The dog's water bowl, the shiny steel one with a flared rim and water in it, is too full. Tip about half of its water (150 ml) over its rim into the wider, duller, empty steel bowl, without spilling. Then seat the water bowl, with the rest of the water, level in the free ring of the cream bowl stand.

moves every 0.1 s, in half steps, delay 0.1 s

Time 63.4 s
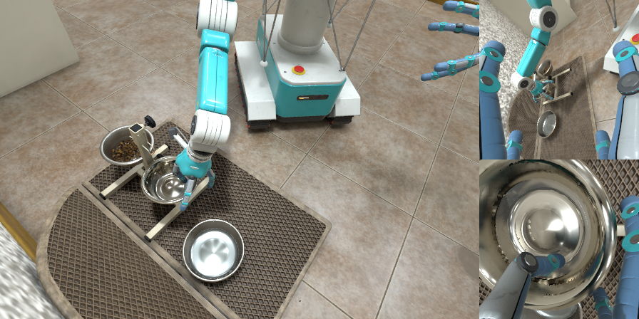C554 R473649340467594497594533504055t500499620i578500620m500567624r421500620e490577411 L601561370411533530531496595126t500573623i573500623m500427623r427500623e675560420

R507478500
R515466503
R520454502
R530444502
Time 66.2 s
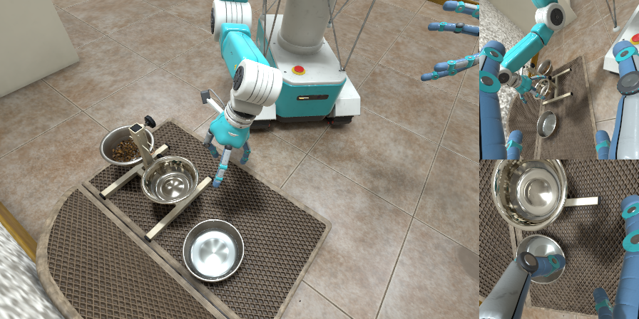C554 R494621341467594497594533504055t500499619i579500620m500568623r421500620e499579414 L601561370411533530531496595126t500573623i573500623m500427623r427500623e675561420

done
